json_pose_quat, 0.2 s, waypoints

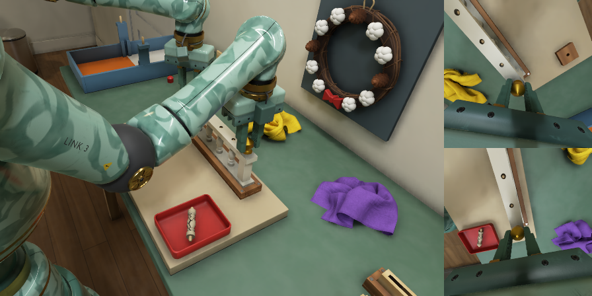R 483 -166 152, 0 0 -100, 98 -22 0, 25. L 534 88 144, 0 0 -100, -47 88 0, 26. Base. Camera 73 -492 561, 55 54 -63, 73 -68 5
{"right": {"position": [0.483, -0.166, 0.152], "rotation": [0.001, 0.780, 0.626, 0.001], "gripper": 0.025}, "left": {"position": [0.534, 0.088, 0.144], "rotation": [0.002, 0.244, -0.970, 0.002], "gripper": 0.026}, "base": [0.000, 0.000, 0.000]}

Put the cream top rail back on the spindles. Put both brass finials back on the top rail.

{"right": {"position": [0.484, -0.167, 0.150], "rotation": [0.003, 0.912, 0.411, 0.002], "gripper": 0.014}, "left": {"position": [0.536, 0.090, 0.141], "rotation": [-0.001, -0.002, -1.000, 0.003], "gripper": 0.015}}
